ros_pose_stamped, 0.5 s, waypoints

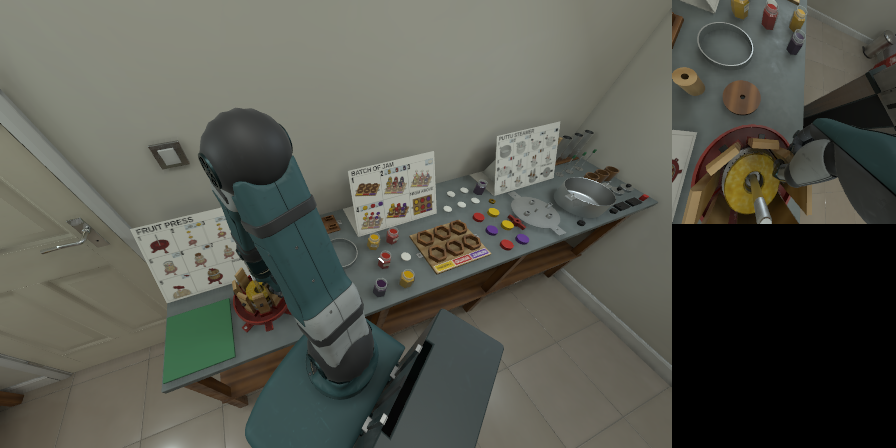R 385 -55 177, 52 23 -82, -77 -28 -57, 0, tips 20 52 118, 23 56 76, 5 56 81. Base. Head -53 49. Camera -14 111 902, 40 -53 -75, -80 -60 0
pose: {position: {x: 0.3852, y: -0.0549, z: 0.1765}, orientation: {x: -0.786, y: 0.542, z: -0.157, w: 0.252}}
gripper: {position: 0.0000}
thumb: {thumb_x: 0.0202, thumb_y: 0.0525, thumb_z: 0.1181}
index: {index_x: 0.0228, index_y: 0.0556, index_z: 0.0765}
middle: {middle_x: 0.0050, middle_y: 0.0558, middle_z: 0.0808}
base: {forward: 0.0000, left: 0.0000, turn_left: 0.000}
head: {pan: -0.926, tilt: 0.853}

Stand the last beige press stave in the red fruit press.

pose: {position: {x: 0.3798, y: -0.0539, z: 0.1671}, orientation: {x: -0.779, y: 0.536, z: -0.187, w: 0.265}}
thumb: {thumb_x: 0.0213, thumb_y: 0.0499, thumb_z: 0.1194}
index: {index_x: 0.0228, index_y: 0.0550, index_z: 0.0764}
middle: {middle_x: 0.0050, middle_y: 0.0551, middle_z: 0.0803}
head: {pan: -0.925, tilt: 0.853}
